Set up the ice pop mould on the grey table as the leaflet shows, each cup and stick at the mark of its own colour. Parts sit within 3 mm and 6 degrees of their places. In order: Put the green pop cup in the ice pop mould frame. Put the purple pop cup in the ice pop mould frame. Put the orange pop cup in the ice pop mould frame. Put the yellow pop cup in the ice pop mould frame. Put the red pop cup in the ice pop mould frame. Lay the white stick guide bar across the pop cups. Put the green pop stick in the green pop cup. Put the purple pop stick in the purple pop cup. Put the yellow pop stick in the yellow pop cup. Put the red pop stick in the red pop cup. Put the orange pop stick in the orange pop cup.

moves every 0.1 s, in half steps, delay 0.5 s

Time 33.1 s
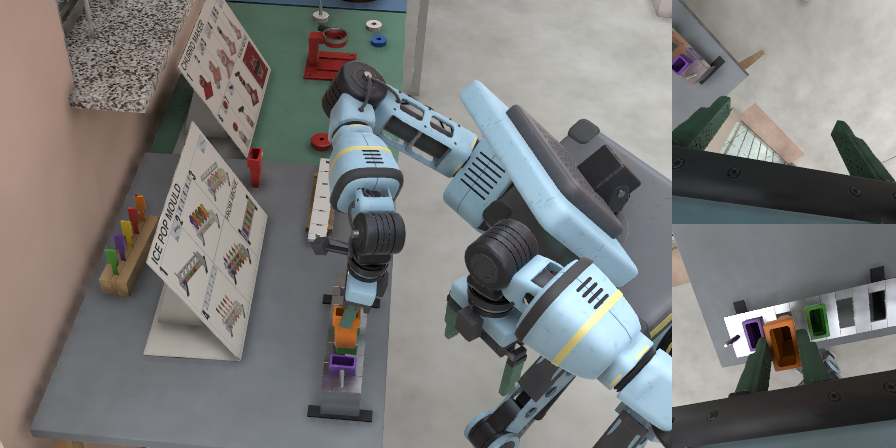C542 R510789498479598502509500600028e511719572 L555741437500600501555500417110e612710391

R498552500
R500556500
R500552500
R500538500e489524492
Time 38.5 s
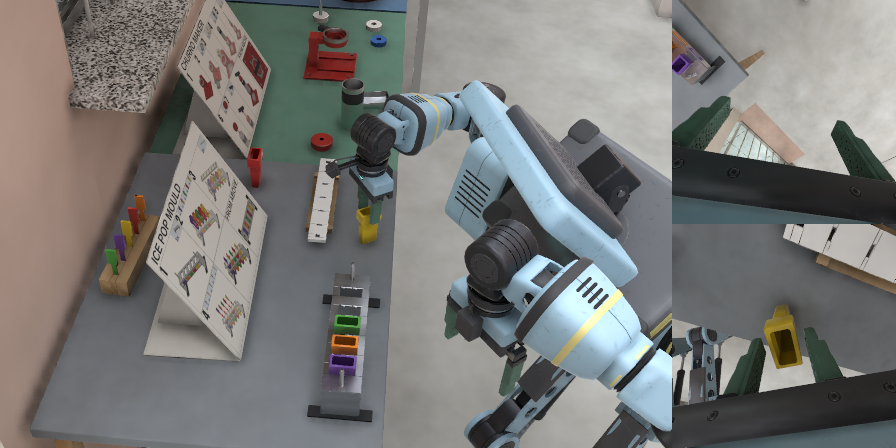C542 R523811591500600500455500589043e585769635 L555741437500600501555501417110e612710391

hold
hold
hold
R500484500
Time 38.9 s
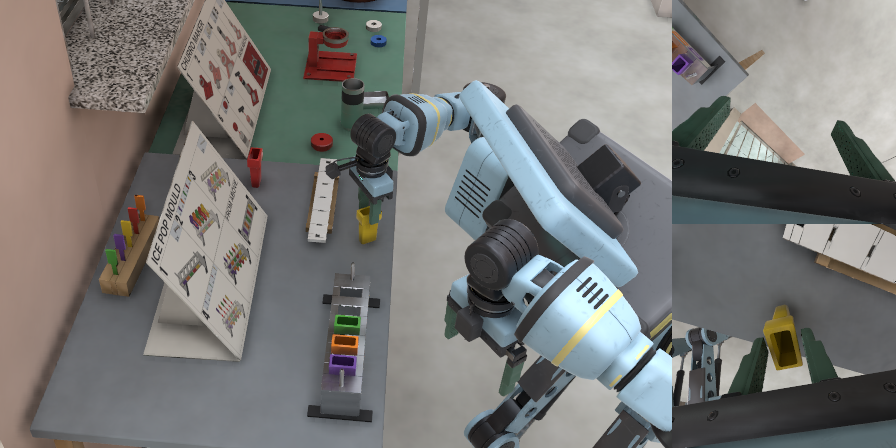C542 R523811591500600500455500589030e585769635 L555741437500600501555501417110e612710391

R501466494
R501450474498506498500
R504444450497510495500
R504446433495514495500
R504452423495516493500
R505460417495518493500
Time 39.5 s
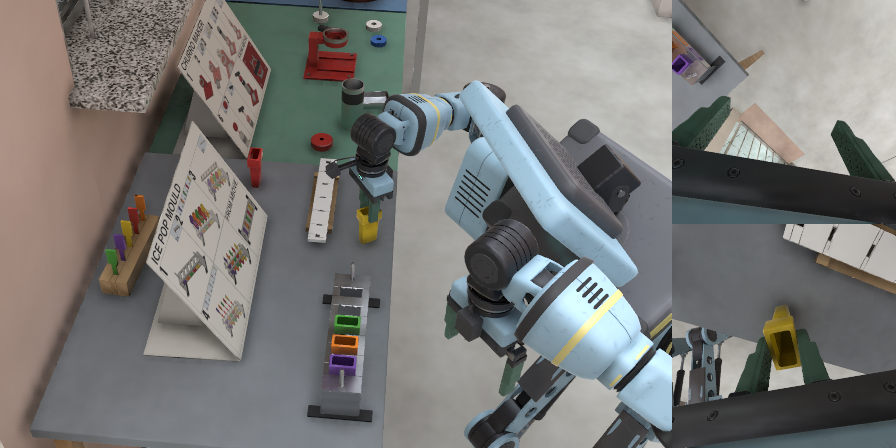C542 R523810591500600500455500589028e585769635 L555741437500600501555500417110e612710391

R504466415493520494500
R504468413493522494500
R502472411495524495500
R501478410496524497500
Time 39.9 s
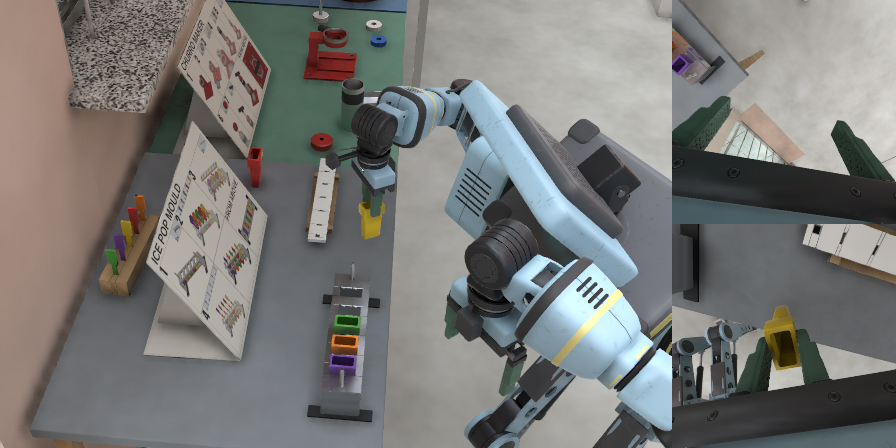C542 R524799582502600498461503592028e574767635 L555741437500600501555500417110e612709391

R496482411498524498500
R488488414502526498500
R478494418504526501500
R461504434507522506500
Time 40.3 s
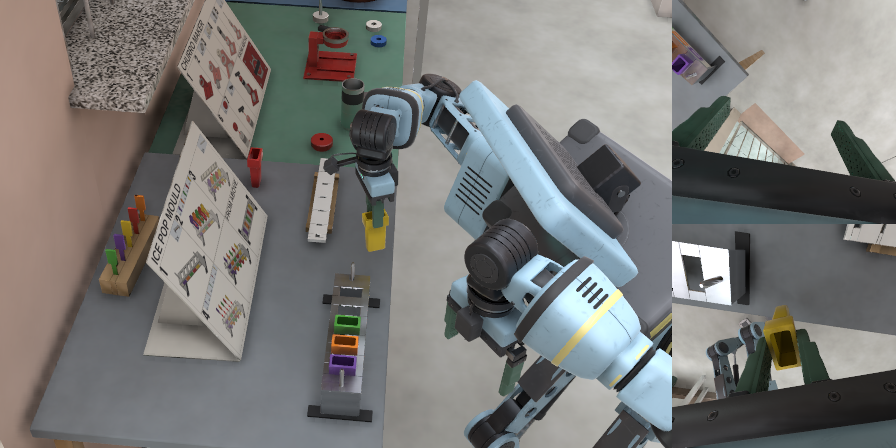C542 R525791563506600494475508597028e555762631 L555741437500600501555500417110e612709391

R448512456510518510500e442486445
R456512476511514508500
R469510491507508508500
R484504501
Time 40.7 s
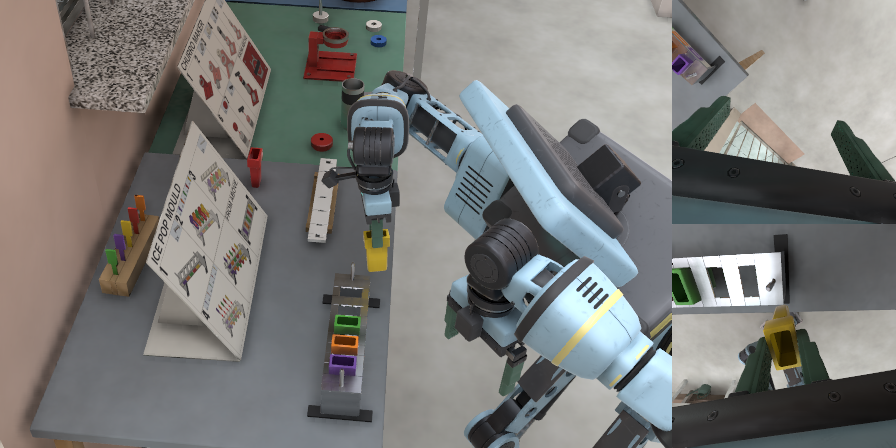C542 R524787544507599493494508599028e535754621 L555741437500600501555500417110e612709391

hold
hold
hold
R498508500
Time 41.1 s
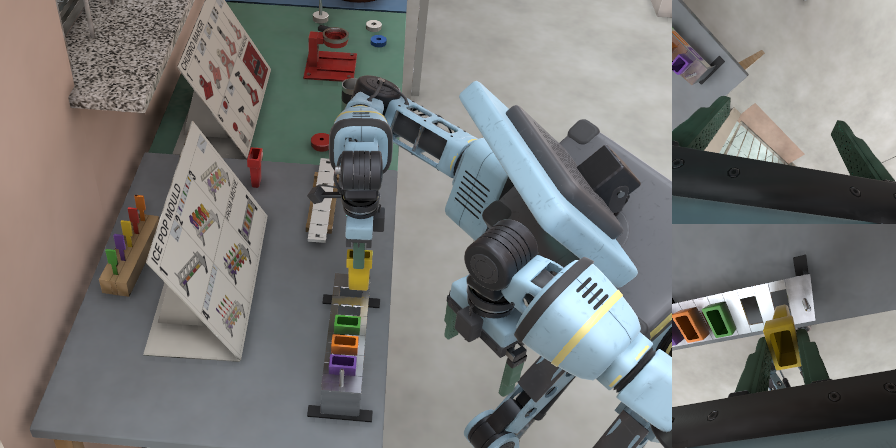C542 R515789533502600499508501600028e523750609 L555741437500600501555500417110e612710391

R496518499
R498524500
R500528500
R500540500
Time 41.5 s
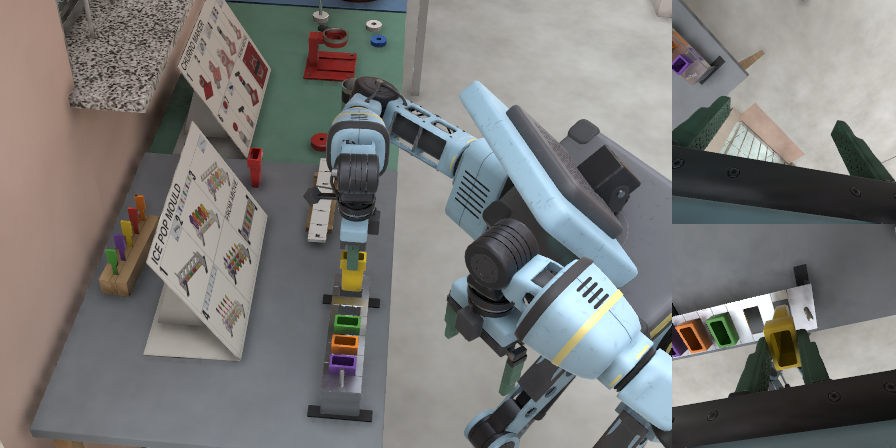C542 R513789533500600500509500600028e522750609 L555741437500600501555500417110e612710391

R500550500
R500554500
R500552500
R500540500
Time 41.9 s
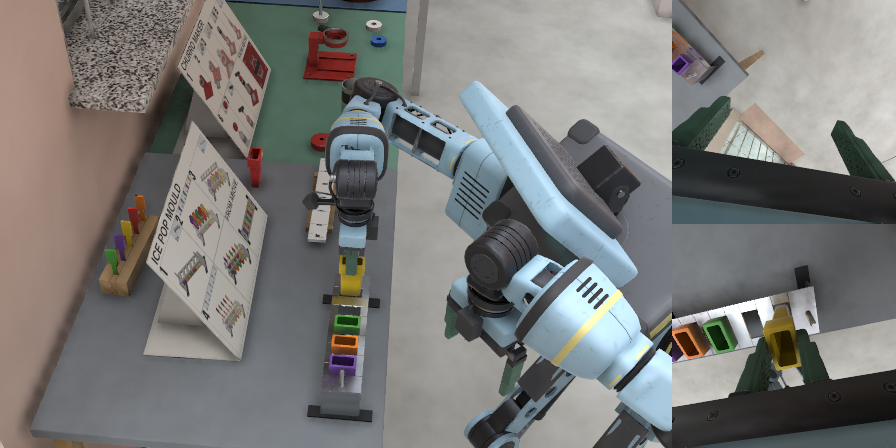C542 R513793533500600500509500600028e522750609 L555741437500600501555500417110e612710391

R500524500e500498502
R500512500e498496500
Re498498500
hold
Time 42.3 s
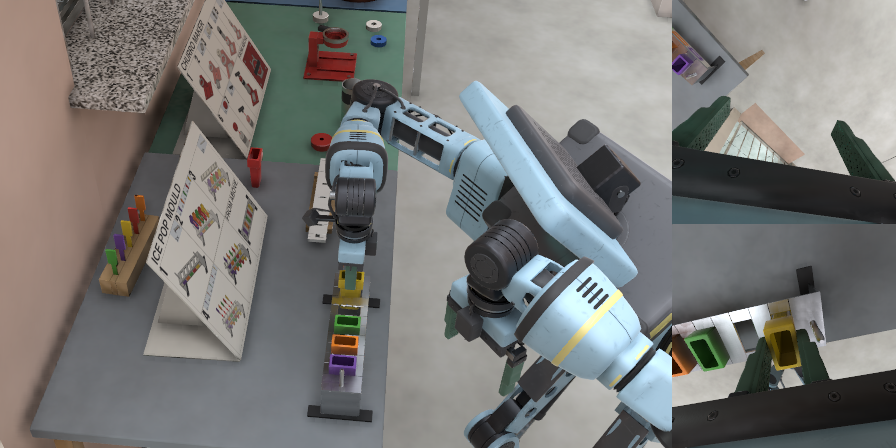C542 R513804533500600500509500600028e523752610 L555741437500600501555501417110e612710391

hold
R500502500500502500510
R500502500500502500506
hold
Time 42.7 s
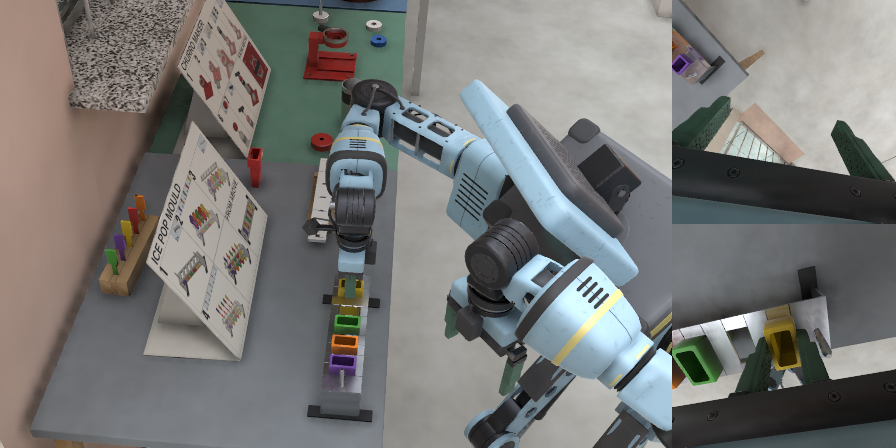C542 R513809533500600500509500600028e523753610 L555741437500600501555500417110e612709391

R500500502
hold
hold
hold
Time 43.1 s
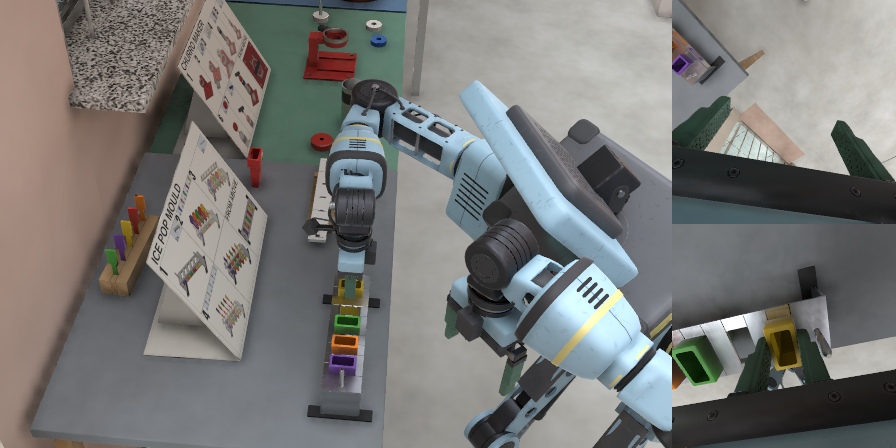C542 R513809533500600500509500600036e523753610 L555741437500600501555501417110e612710391

R500482500
R500458502
R496432507500496500500
R490418520500490500517
R479428541500482500500
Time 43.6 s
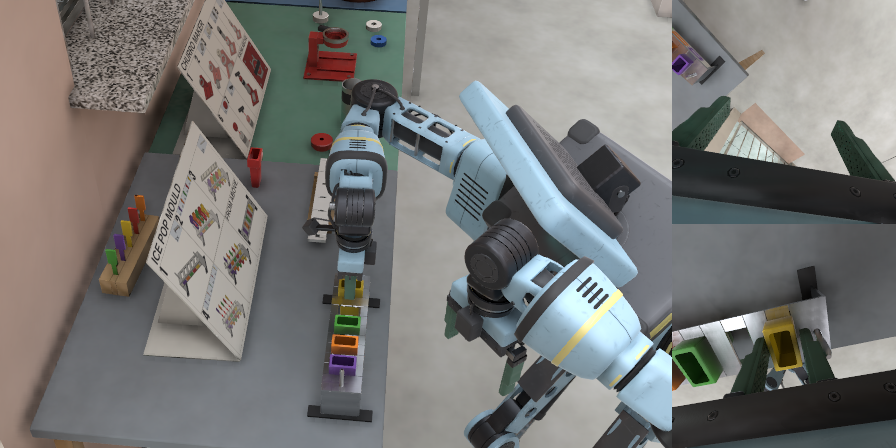C542 R513809533500600500509500600034e523753610 L555741437500600501555500417110e612710391

R469450561500474498500
R462474576502468498500
R458490583502466500500
R458498585500464500500
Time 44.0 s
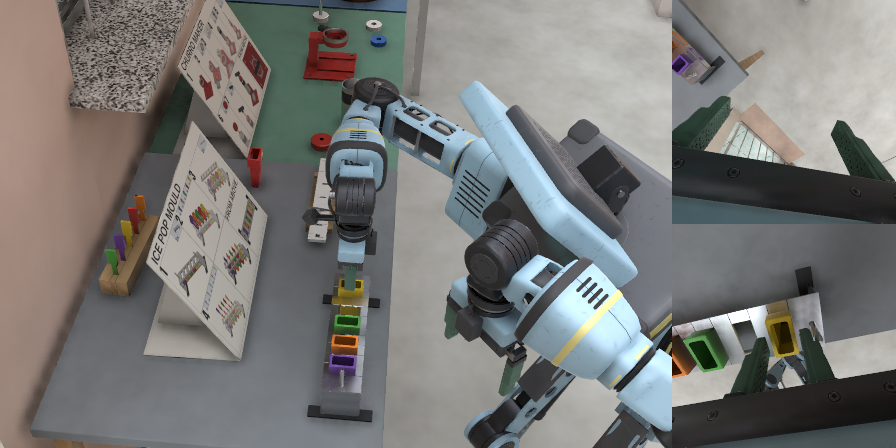C542 R512800534500600500508500600034e524751610 L555741437500600501555500417110e612710391

R455500587500464500500
R455502587502464500500
R455502587502464500500
R455500587502464500500
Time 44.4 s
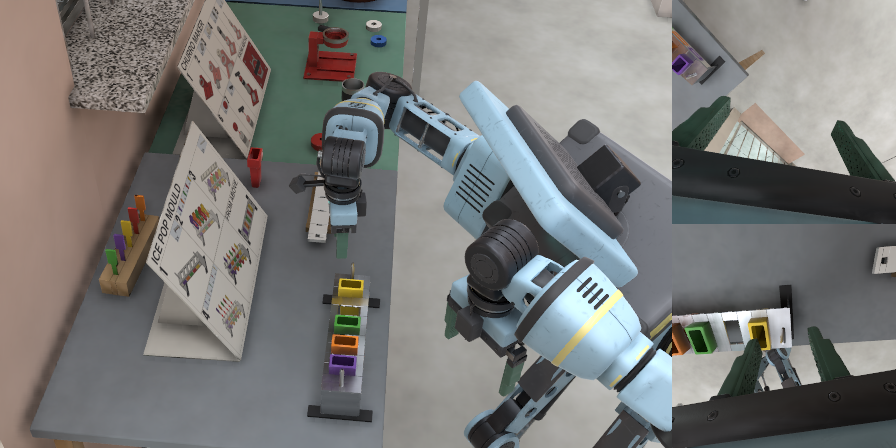C542 R506788546500600500490500600051e531752617 L555741437500600501555501417110e612710391

R455500587500464500500e521502515
R454502584500464500500e518500510
R454502584502464502500
R453500586502462502500
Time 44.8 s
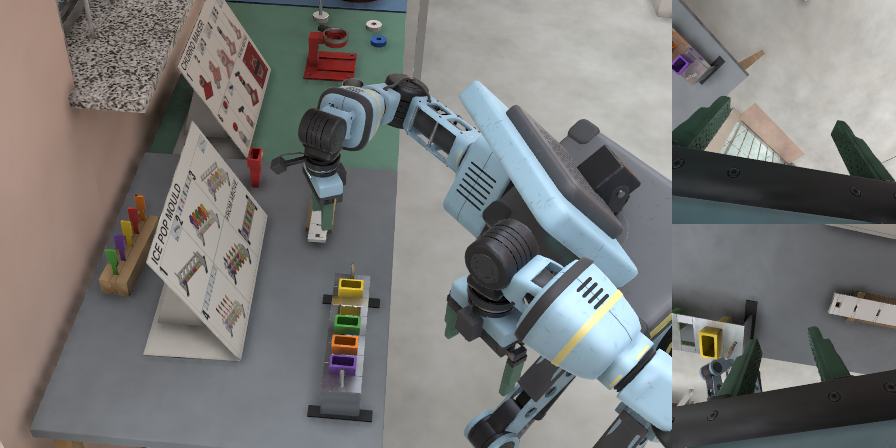C542 R496788565500600499464501593051e540757624 L555741437500600501555501417110e612710391

R455500587502462502500
R455500587502464500500
R454500584502464500500
R452500584502464502500
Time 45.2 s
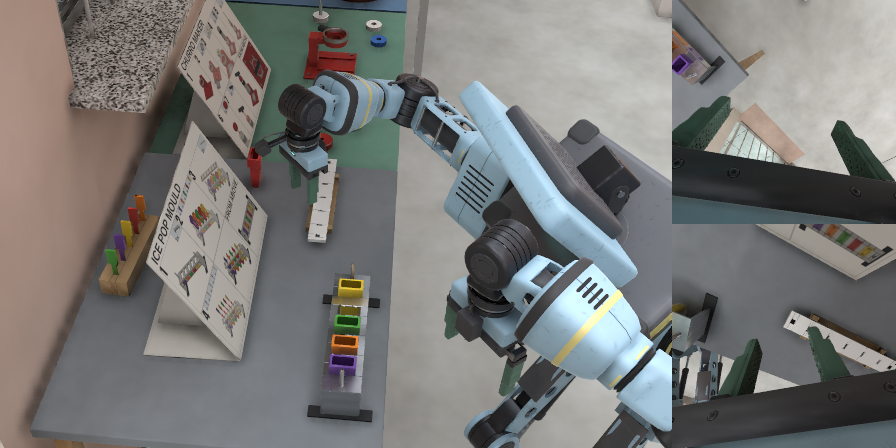C542 R487788583501600499440501580051e545759627 L555741437500600501555501417110e612710391

R454500584502464502500
R454500584502464502500
R454502584502464502500
R454508582502464502500
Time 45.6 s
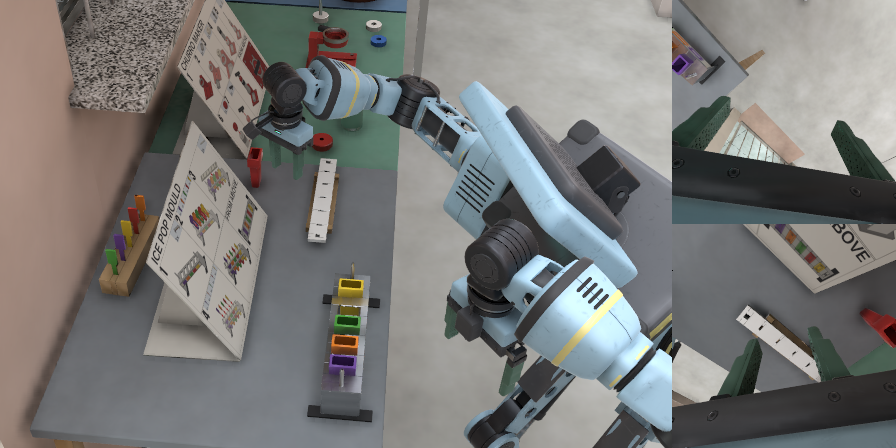C542 R477788602500600499421501561051e545760627 L555741437500600501555501417110e612710391

R458518575502468500500
R466538556502476500500
R476554538504484503500
R486550519504492503500
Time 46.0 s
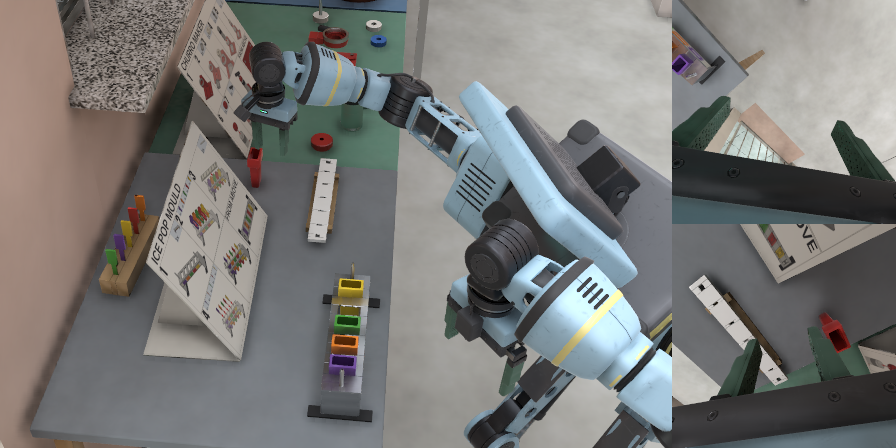C542 R467788621500600499407501537051e540757624 L555741437500600501555501417110e612710391

R492536507502496502500
R498520500
hold
hold
